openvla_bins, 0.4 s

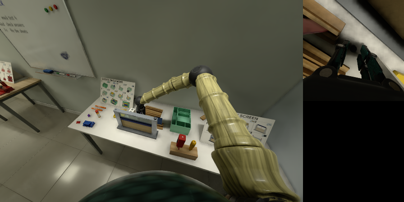R -95 175 986, 0 75 66, -100 3 -5, 35. Base. Camera 824, 0 -75 -66

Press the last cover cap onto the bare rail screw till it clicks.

128 136 135 129 129 129 80 128 128 128
